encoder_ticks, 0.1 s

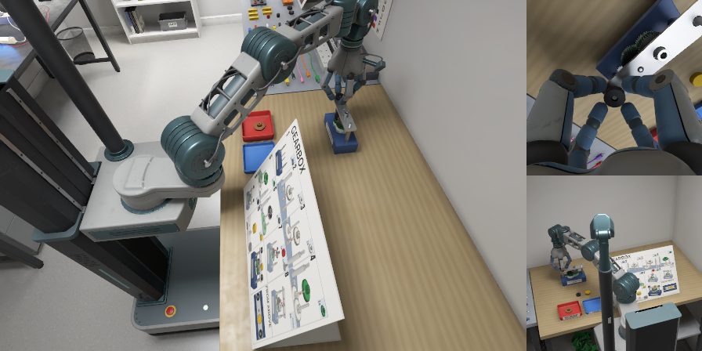R joints 5 -38 52 42 0 86 -147, 658 266 979, 0 0 -100, -100 -1 0, 35, tips 0 -27 157, 27 0 158, 0 27 157, -26 0 158. Torso joints 580. Base. Camera 372 -467 1553, 1 61 -80, 99 -9 -5
2111,1610,2639,2528,2043,3027,377,35,0,-27,157,27,0,158,0,27,157,-26,0,158,580,0,0,2048

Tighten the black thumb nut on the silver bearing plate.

2110,1611,2639,2528,2041,3027,380,29,0,-22,157,21,0,158,0,22,157,-21,0,158,580,0,0,2048
